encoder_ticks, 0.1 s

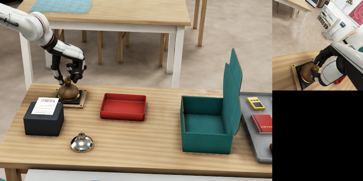R joints -11 -8 122 19 44 -62, 514 179 99, -2 0 -100, 74 67 -1, 31, tips 21 40 177, 34 93 178, 8 92 178, -14 56 92, -30 56 84. Torso joints 369. Base. Camera 864 -1222 887, -5 86 -51, 100 7 3
1922,1960,3436,2267,2551,1339,31,21,40,177,34,93,178,8,92,178,-14,56,92,-30,56,84,369,0,0,2048

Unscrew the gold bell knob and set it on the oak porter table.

1881,1929,3465,2154,2472,1602,31,21,41,177,34,93,178,8,93,178,-14,57,94,-30,56,84,369,0,0,2048
